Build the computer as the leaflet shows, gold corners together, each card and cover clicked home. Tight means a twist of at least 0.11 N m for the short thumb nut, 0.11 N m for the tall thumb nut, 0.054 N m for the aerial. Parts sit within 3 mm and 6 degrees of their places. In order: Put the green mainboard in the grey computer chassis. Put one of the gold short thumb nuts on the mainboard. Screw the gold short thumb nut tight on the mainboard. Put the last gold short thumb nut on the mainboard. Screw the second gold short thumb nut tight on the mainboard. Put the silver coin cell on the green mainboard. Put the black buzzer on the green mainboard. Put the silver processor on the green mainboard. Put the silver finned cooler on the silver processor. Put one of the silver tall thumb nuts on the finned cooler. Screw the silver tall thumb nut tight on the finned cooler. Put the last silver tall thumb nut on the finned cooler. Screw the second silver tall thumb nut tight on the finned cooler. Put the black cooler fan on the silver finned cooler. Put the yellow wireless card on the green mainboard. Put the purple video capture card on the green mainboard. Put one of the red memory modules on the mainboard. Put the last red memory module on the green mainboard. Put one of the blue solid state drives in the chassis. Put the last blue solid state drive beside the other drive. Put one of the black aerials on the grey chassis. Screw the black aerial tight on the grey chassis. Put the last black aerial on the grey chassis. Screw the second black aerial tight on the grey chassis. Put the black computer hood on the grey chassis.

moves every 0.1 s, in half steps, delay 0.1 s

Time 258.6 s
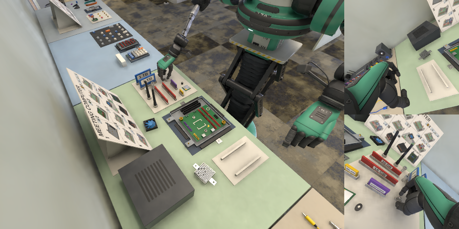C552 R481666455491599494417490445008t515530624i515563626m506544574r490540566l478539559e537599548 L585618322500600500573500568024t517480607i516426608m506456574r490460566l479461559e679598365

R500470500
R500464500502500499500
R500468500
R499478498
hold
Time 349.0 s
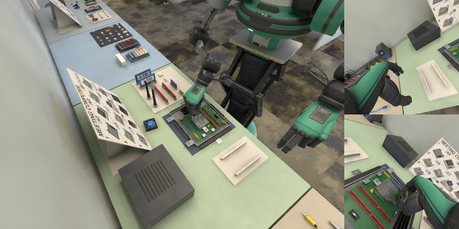C552 R518657383495600494434492426005t516533623i516561625m506545563r490543556l478542551e530625489 L586618323500600500573500569068t516495625i523412626m506411626r490460566l479461559e680597365

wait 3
Rt501511497i502490497
Rt500502499i500499499m500500502r500500501l500500501
Rt500495500i500505500r500499502l500499502
Rt497496500i502505500m500500503r500499503
Rt493498500i507502500l501499502
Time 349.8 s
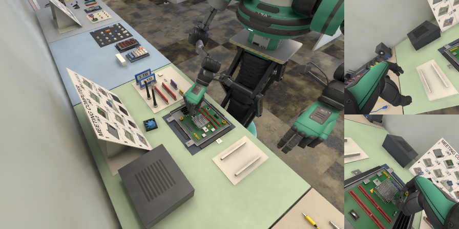C552 R518657383495600494434492426007t515532623i516563624m506545564r490543557l478541552e530625489 L586618323500600500573500569068t515495625i523412626m506411626r490460566l479461559e680598365

Rt489503500i511497500m500500502r500500502l501500502
Rt489506500i511494500m500500502
Rt494507500i506493500r500500501
Rt501508500i499492499m500500502r500500501l500500501
Rt507510499i495489498
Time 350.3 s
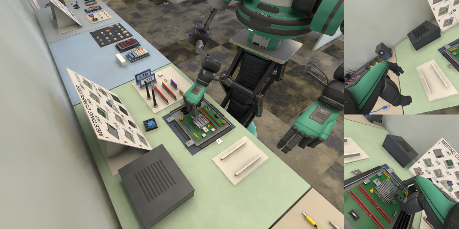C552 R518657383495600494434492426003t503534624i529560625m506545568r490542560l479541554e530625489 L586618323500600500573500569068t515495625i523412626m506411626r490460566l479461559e680598365

Rt508511498i494489497
Rt509507499i496493498
Ri496494497r500500501
Rt510507498i496494497
Rt511507497i496493496l501500501
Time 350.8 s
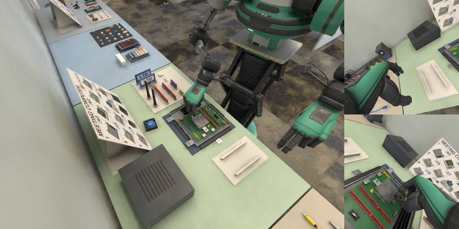C552 R518657383495600494434492426000t505537624i525557625m506545569r490542561l478541555e530625489 L586618323500600500573500569068t515495625i523412626m506411626r490460566l479461559e680598365

Ri495492496m500500501
Rt511509496
Rt510510496i496491496
Rt509511496
Ri499490497
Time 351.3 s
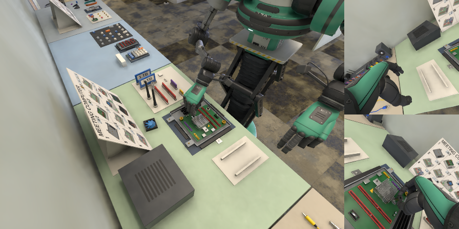C552 R518657383495600494434493426004t512533624i518560625m506545570r490542562l479541556e530625489 L586618323500600500573500569068t515495625i523412626m506411626r490460566l479461559e680598365

Rt504499500i499502500
Rt503496500i499505500
Rt501496500
Rt495498500i504502500
Rt489502500i510499500
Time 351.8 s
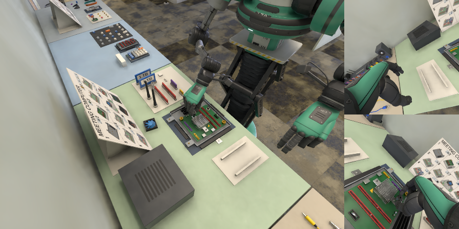C552 R518657383495600494434492426010t517529624i515565625m506545570r490542562l479541556e530625489 L586618323500600500573500569068t515495625i523412626m506411626r490460566l479461559e680598365

Rt486505500i512495500
Rt490507500i509494500
Rt498508499i503492499
Rt506510499i497490498
Rt509511498i494489497
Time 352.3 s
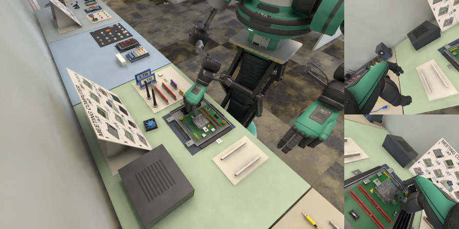C552 R518657383495600494434492426001t502535624i528559625m506545570r490542562l479541556e530625489 L586618323500600500573500569068t516495625i523412626m506411626r490460566l479461559e680598365

Rt510507499i495493498
hold
Rt509507498i496493497
Rt510508498i496493497
Rt510508497i495492496
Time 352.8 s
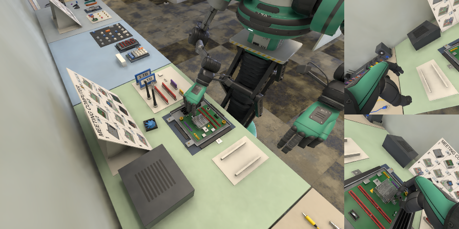C552 R518657383495600494434492426000t506536624i524557625m506545570r490542562l479541556e530625489 L586618323500600500573500569068t516495625i523412626m506411626r490460566l479461559e680598365

Rt511509497i495492496
Rt511510496
Rt510511496i497490496
Rt508512496i499489497
Rt503500500i498501500
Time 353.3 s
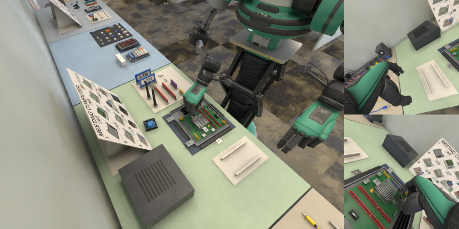C552 R517657383495600494434493426005t514533624i517561625m506545570r490542562l479541556e530625489 L585618323500600500573500569068t515495625i523412626m506411626r490460566l479461559e680598365

Rt502496500i499504500
Rt501496500i499505500
Rt497497500i502503500
Rt491500500i508500500
Rt487504500i512496500
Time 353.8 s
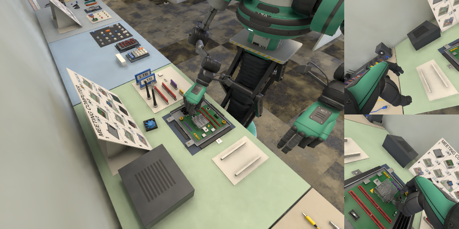C552 R518657383495600494434492426011t516529624i515565625m506545570r490542562l479541556e530625489 L586618323500600500573500569068t516495625i523412626m506411626r490460566l479461559e680598365

Rt488506500i511494500
Rt494507499i505493499
Rt503509499i499491498
Rt508511498i495489497
Rt510508499i495492498
